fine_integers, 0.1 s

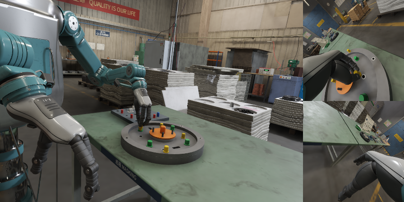R 473 -206 137, 0 0 -100, 100 0 0, 96, tips 15 -12 123, 21 106 124, 4 106 125. L 422 265 86, 0 0 -100, -80 60 0, 6, tips 15 -35 124, 25 -56 126, 6 -56 125. Base. Camera 693 -434 342, -31 93 -21, 94 34 9
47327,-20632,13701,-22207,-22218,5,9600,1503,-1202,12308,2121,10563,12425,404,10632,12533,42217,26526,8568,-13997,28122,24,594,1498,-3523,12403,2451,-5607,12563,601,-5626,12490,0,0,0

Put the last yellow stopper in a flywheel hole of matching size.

47355,-20626,13718,-22208,-22220,4,9600,1500,-1198,12309,2123,10560,12426,403,10630,12534,42166,26527,8224,-14002,28119,23,0,1600,-4543,12097,2225,-4938,12283,588,-5150,12290,-14,2,2
